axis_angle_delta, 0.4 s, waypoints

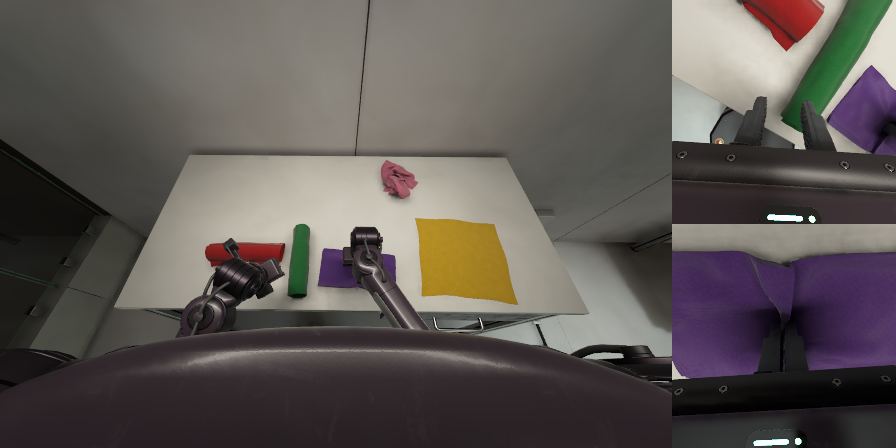R 408 -76 895, 0 0 -100, 0 100 0, 2. L 334 185 1021, 34 0 -94, 47 -87 17, 34. Base. Head 0 58. Camera 122 1 1641, 53 0 -85, 0 -100 0

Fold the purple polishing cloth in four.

right position: -0.2 0.0 0.6; rotation: 0.99 -0.15 -0.05 0.2; gripper: 0.3
left position: 0.0 0.0 0.0
base: 0.0 0.0 0.0
head: 0.0 -0.1
